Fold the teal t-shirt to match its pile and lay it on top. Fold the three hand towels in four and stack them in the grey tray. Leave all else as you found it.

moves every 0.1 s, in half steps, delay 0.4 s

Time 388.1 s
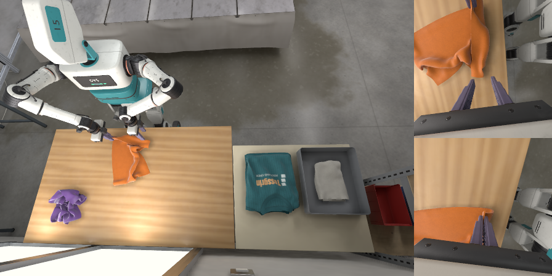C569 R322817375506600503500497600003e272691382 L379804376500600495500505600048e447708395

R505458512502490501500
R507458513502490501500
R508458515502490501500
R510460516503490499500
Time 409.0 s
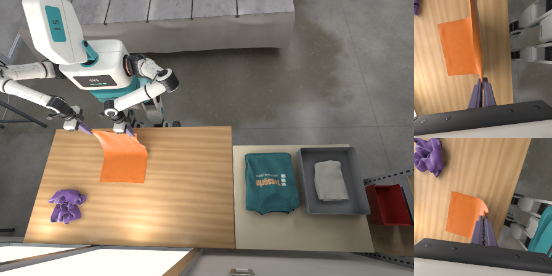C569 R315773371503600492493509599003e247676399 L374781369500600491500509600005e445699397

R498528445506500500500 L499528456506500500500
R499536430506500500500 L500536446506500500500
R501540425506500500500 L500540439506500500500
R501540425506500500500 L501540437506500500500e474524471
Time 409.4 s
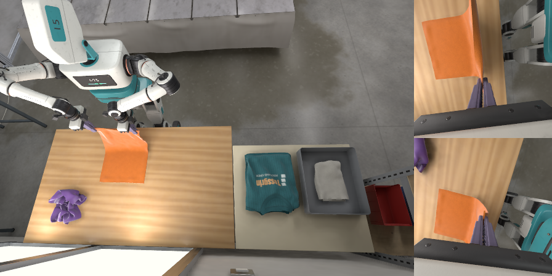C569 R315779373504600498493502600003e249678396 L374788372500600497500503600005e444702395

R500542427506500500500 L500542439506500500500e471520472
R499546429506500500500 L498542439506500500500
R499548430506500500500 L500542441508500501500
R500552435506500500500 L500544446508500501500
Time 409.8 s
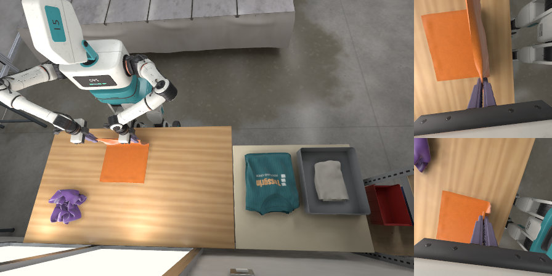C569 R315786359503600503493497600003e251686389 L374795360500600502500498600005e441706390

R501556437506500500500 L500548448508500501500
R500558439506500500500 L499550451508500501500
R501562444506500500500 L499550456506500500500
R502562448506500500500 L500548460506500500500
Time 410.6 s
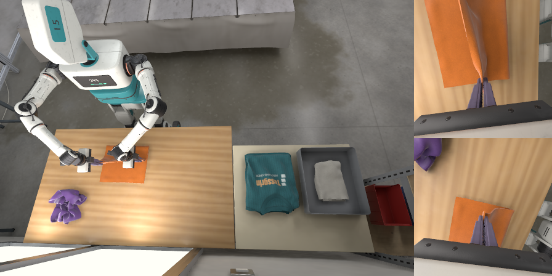C569 R315812329504599516492485599003e268717373 L374817336500599515500485599005e423724377

hold
R498498499502500501500
hold
hold
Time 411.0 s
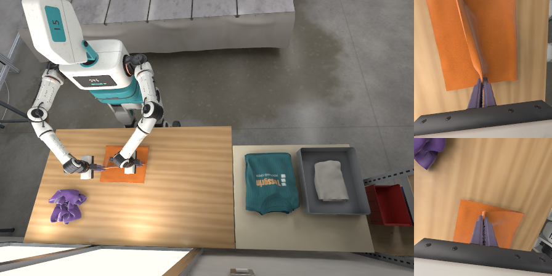C569 R315817326504598517492483598003e272724372 L374821333500599517500483599005e419727375

hold
hold
hold
R498504493498502499500 L500504494
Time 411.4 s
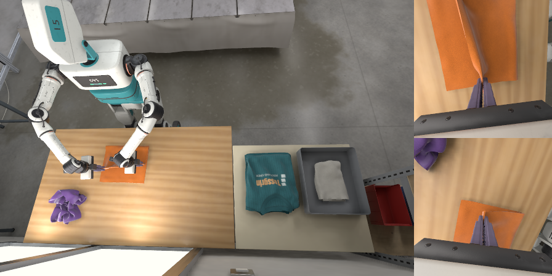C569 R315817325503598517492483598003e273724372 L374821333500599517500483599005e420727375

R496508486497504501500 L498506485498502499500
R492514479495506503500e503520499 L497508476496504499500
R491516474493508502500e503522497 L497508470494504500500
R490518472493508502500e506518500 L496510465492504499500
R490520472492508504500 L496512465492502499500
R491522470492506504500 L498514468492502499500
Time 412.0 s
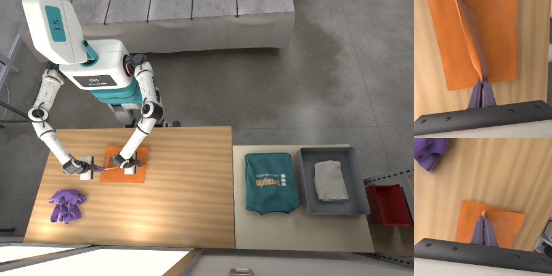C569 R315818324504599516494484599003e273725372 L374821331500599516501484599005e418728375

R490520472492506504500 L497512470491502501500
R491516476492506504500 L499512477493500502500
R493512483492504504513 L499508483494500500513
R494508486489502503500 L501504484490500499500
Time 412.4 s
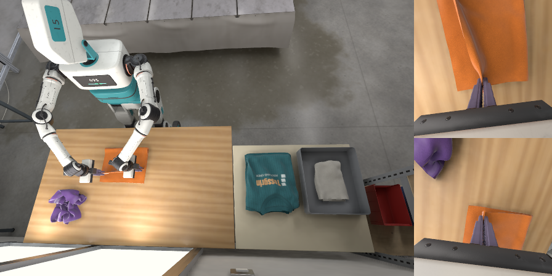C569 R313822317502599510500490599003e276731371 L373824323501599510503490599005e413731374

R497502484487502502528 L504500482487500500530
R497498482485502500500 L504498482485500500500
R499500483485500500538e479486500 L502498482485500502539
R500498485485500500500e477490499 L499496483485500502500
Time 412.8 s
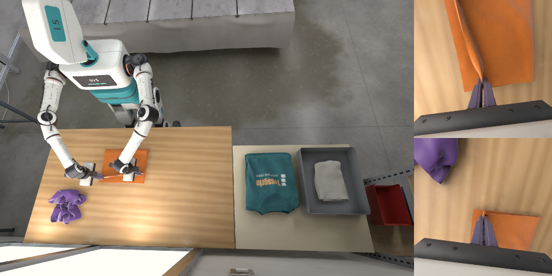C569 R312826313500600505503495600003e277732372 L372826319500600505504495600005e412732373

R500496485487500500514e481494500 L499496483487500500517
R498496485487500500500 L498498480487500500500
R498496485487500500500 L498496480487500500500
R501482490491498501500 L498480487491498501500
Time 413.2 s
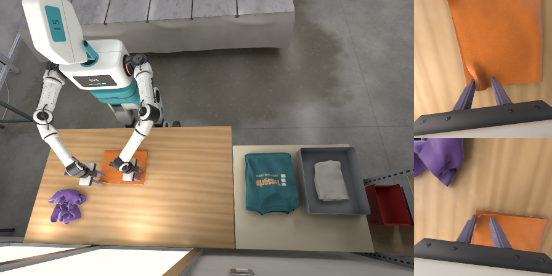C569 R311826309500600494504506600046e273729371 L373826315500600494503506600053e416730374

R500464494495494503500 L499464491495496503500
R499444497495488503500 L500446494495488503500e511462506
R497428501493482502500 L496432492497482503500e505452506
R497424510494476505500 L494428494496476505500e505456506
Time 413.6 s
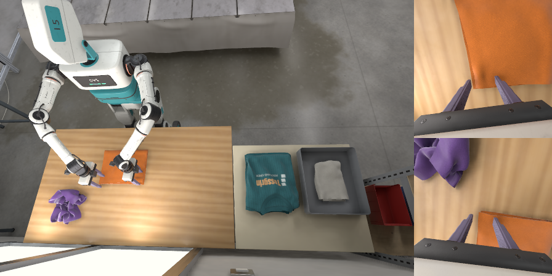C569 R311825306500599486504514599060e270727372 L372825311500599486503514599070e416729374

R496432513494472506500 L494436494498470506497e501466504
R496444518496470507500 L493448496498468506500e499474504
R496454520496468507500 L491456495498470506500
R495464522496468507500 L491468495498470506500
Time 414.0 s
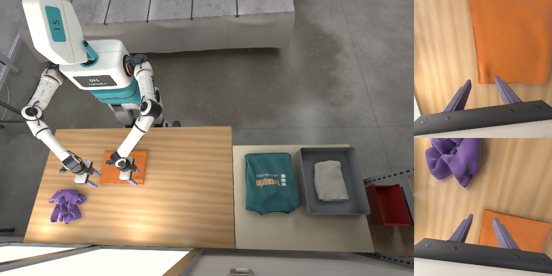C569 R310811306499598480492520598060e265715373 L372812309499598481493519598070e419719376

R497470524496470507503 L491474495500470506496
R496476526498470508500 L492482498500470506500
R497482524498470508500 L492486498500470506500
R498488520498476506500 L492492498499476504500
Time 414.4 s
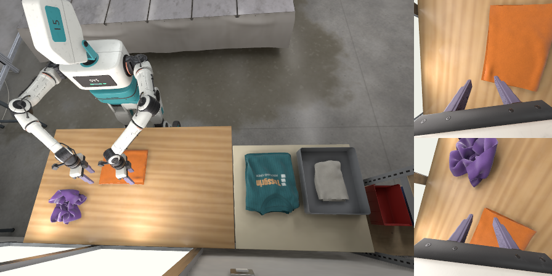C569 R310800309499597476472523593060e261708376 L370802308499598480472519594067e418715376

R499494516499484504500 L495496496499482502500
R499498508499492502500
R499500502 L500502500
hold
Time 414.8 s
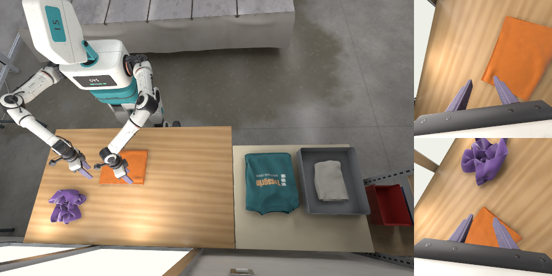C569 R309795315500596473449523583063e255703379 L369797307499598479450517585063e417713376

hold
hold
hold
R501500511499494502500 L500500500499494502500
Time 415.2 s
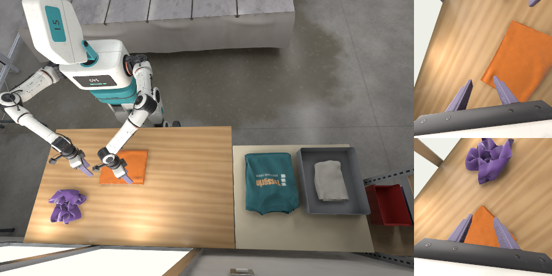C569 R309794317500596472443523579063e254702379 L368797307500598479443517580063e416712376

R500500521498486506500 L498500499499490502500
R501500532496480507500 L494500498501486504500
R503500539494474506500 L490500497501480504500
R507502544495472509500 L488502498501478504500
R509502545494472511500 L486504498501476504500
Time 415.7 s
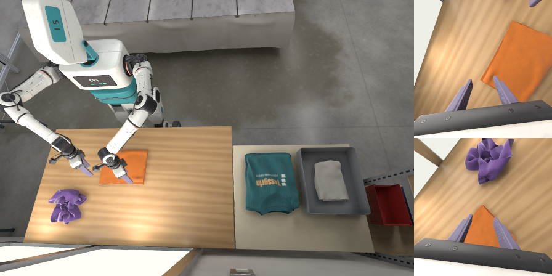C569 R309794318500596472441523578063e254701380 L368797307500598479441517579063e416712376

R511504545494472511500 L484506497500474506500
R513506544497472510500 L482506496498476506500
R516508541497472510500e513484504 L478508497498474506500
R519510540496472511500 L478510497500472506500
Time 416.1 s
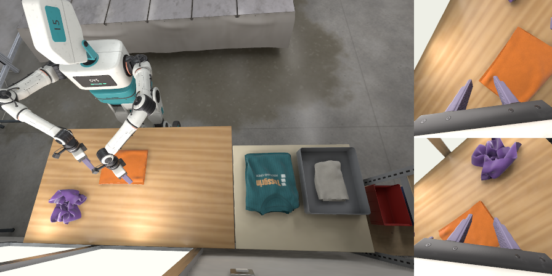C569 R310794327500595468425521563063e251697382 L365797307500598479429514569063e413713375

R521510538496472511500 L478510497500472506500
R524512537497474510500 L475510498500472506500
R534516532497474510500 L471514499500472506500
R543520528497476510500 L469518499500470506500
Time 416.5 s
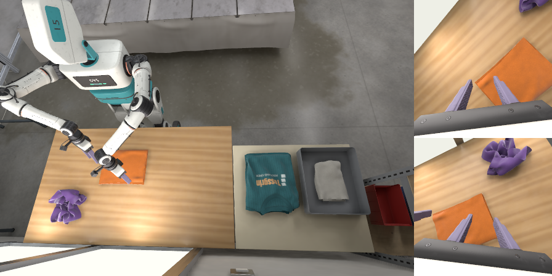C569 R313795336500593464412517544063e253694384 L361799306500598479416511553063e409714374

R552524527499476510500 L466520500500470506500
R559528525499478510500 L466522502500472506500
R562532522498480508500e572516485 L464528501498472506500
R560538521498480508500e573520487 L466532502498474506500
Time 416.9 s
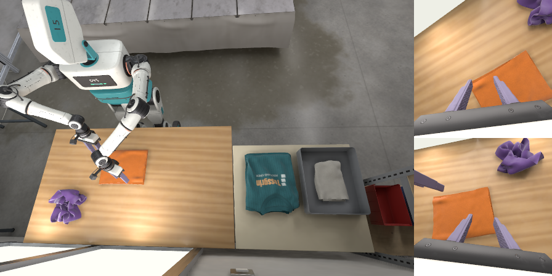C569 R319799344500592461404510525063e260693382 L355802306500598479406507533063e404716373

R555544517498484508500 L468538502501478504500
R550552514498486506500 L472546504501482504500
R534562506 L478558504499488502500
R517566499e520558483 L487566502
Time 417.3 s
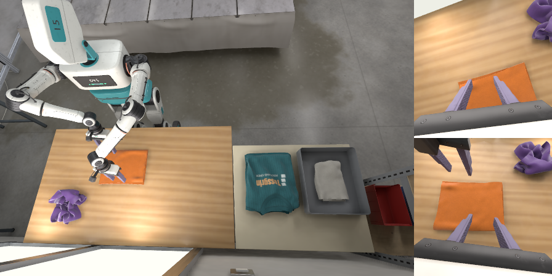C569 R331804349500592460401504510063e272696379 L349806306500598479401503514063e398719372

R506556495e499560483 L493558502
R502540494e495546488 L497542501
R501518496 L499520502
R500504500
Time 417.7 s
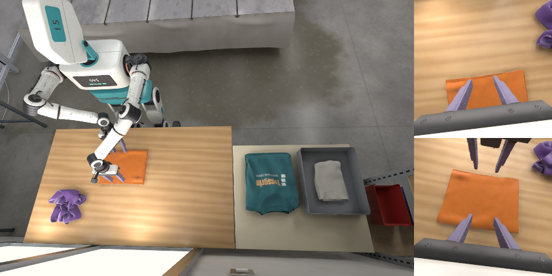C569 R341816352499591459400500500063e285704376 L343817306500598479400500500063e392726372

R500500500500500500497 L500500500500500500497
R500500500 L501500498500500500496
L500500500500500500509
hold
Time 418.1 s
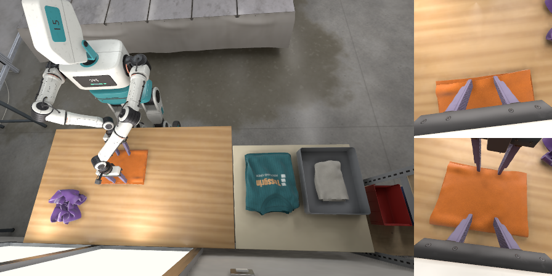C569 R342825351500591459400500500063e285714374 L342826307500598479400500500063e389731372

hold
hold
hold
R500500500500500500503
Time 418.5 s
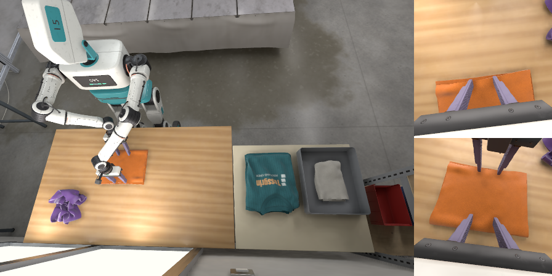C569 R342825351500591459400500500060e286714374 L342826307500598479400500500059e389732372

R500500500500500500503
R500500500500500500503
R500500500500500500503
R500502500500500500503 L500502500
R500504500500500500497 L500506500
R500508500 L499508502
R500508500 L499508502
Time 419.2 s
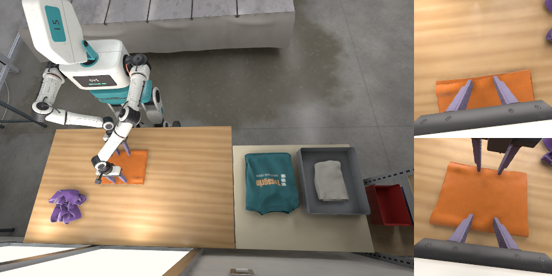C569 R342825351500591459400500500060e286714374 L342826307500598479400500500062e389731372

R501508498500500500496 L499508502
R501508498
R500508500500498500494 L499506502500500500490
R498508499 L499508502
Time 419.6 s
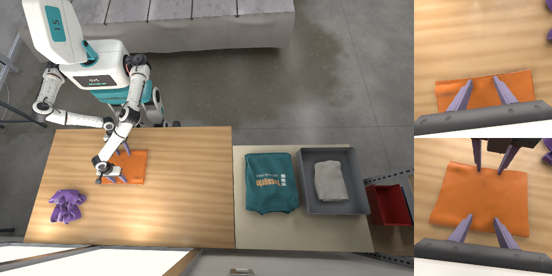C569 R342826351500591459400500500062e286715374 L342827307500598479400500500062e389732372

hold
hold
R498508499
L501508503
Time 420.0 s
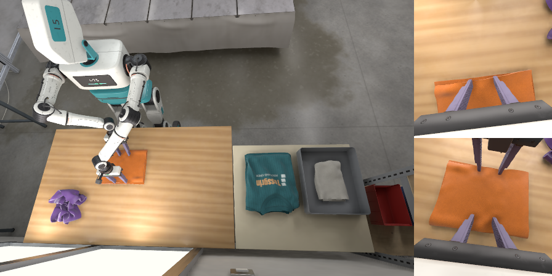C569 R342827351500591459400500500053e286716373 L342827307500598479400500500062e389732372

R498508499502500501490 L501510503502500501492
hold
L502508501
R498508499500500500500
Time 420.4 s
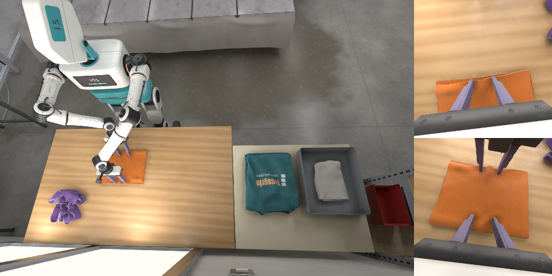C569 R342827351500591459400500500053e286716373 L342827307500598478400500500052e389732372

hold
hold
R498508499502500501492 L502510501501500498490
hold
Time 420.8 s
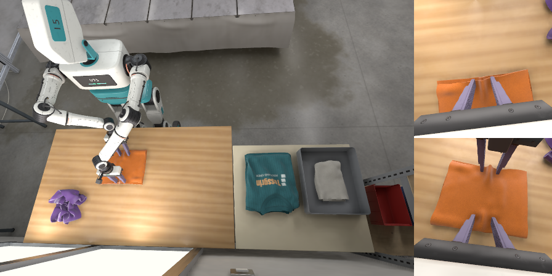C569 R342827351500591459400500500043e286716373 L342827307500598479400500500045e389732372

hold
R498510499 L502508501
hold
hold
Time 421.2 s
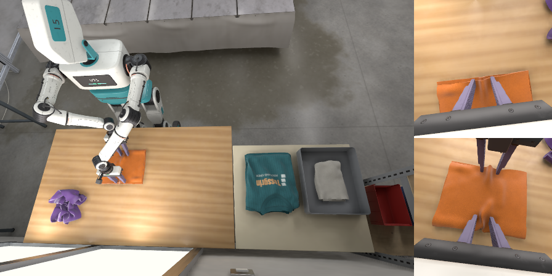C569 R342827351500591459400500500036e286716373 L342827307500598479400500500045e389732372

R498508499500500500490 L502510501502500501492
hold
R498510499
hold
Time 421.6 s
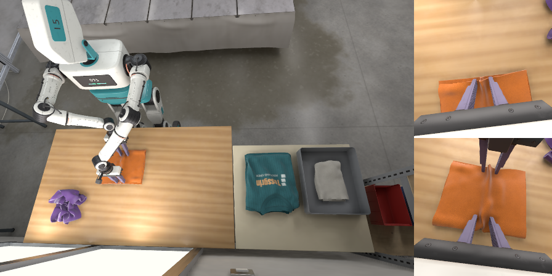C569 R342827351500591459400500500036e286716373 L342827307500598479400500500035e389732372

hold
hold
R499510502502500501490 L502508501500500500490
hold
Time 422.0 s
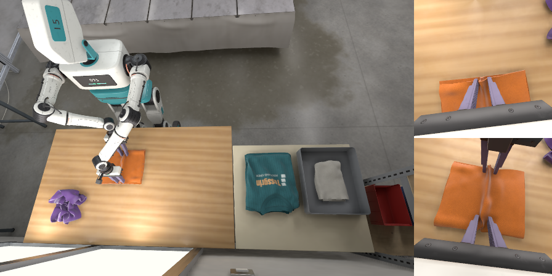C569 R342827351500591458400500500027e286716373 L342827307500598479400500500027e389733372

L502510501
hold
R497512501502500501491 L502510501501500498491
R497510501502500501491 L502510501501500498491
R497512501502500501494 L502510501503500499493
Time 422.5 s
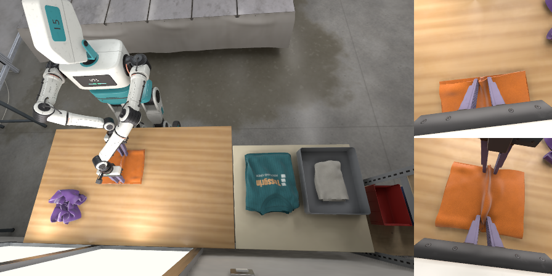C569 R342827351500591458400500500018e286716373 L342827307499598479400499500020e389732372

R497512501502500501494 L502510501502500501493
R497510501502500501494 L502510501500500500493
hold
R497510501502500501495
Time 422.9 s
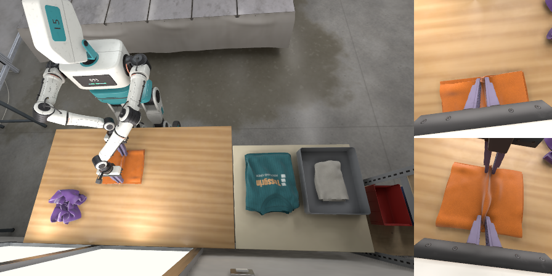C569 R342827351500591458400500500012e286716373 L342827307500598478400500500014e389732372

R497510501502500501495 L503510499501502498495
R497510501502500501495 L503510499501502498495
L503510499501500498495
hold
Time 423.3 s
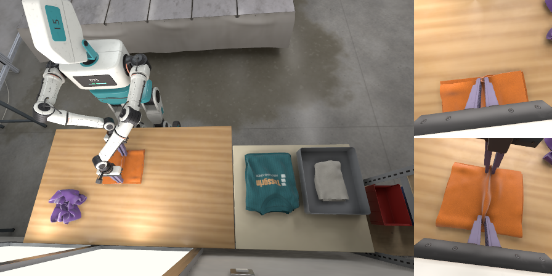C569 R342827351500591458400500500010e286716373 L342827307499598479400499500011e389732372

hold
hold
hold
hold
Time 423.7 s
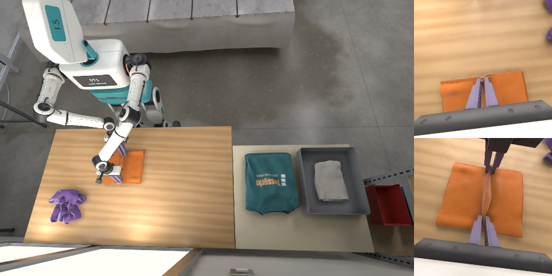C569 R342827351500591458400500500009e286716373 L342827307500598479400500500010e389732372

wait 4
R497496501 L501496498
R497478501 L501478498
R496454499500502500500 L499456497498500499500
R496436501 L496438499
R496428501 L496428501498502499500
R495430503e485450514 L496430501498502499500
R494430500e482446517 L496430499498500499500
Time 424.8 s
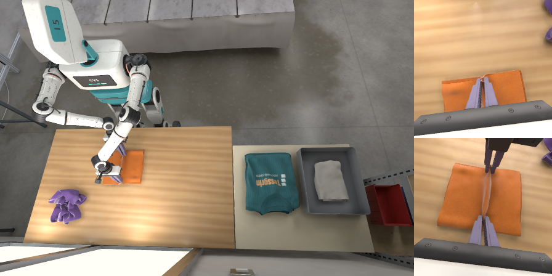C569 R342823351500591459400500500008e284712374 L341824307500598479400500500009e390729372

R496430501e480454517 L496430499497500501500
R494430500497500501500 L494430500497500501500
R494430500 L494430500498500499500
R494430500 L494430500496500499500
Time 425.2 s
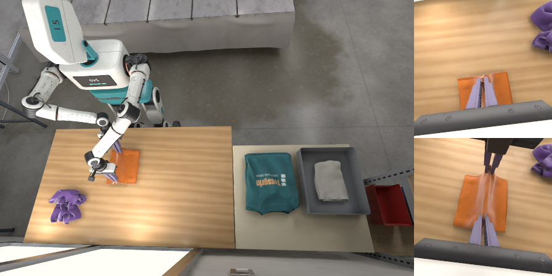C569 R341810351500591459400500501008e280704376 L341810307500597477400500500009e392721372

R492430499 L494430500
R493432502498500499500 L494430500497500501500
R493432502 L492430499496500501500
R492432499 L492432499
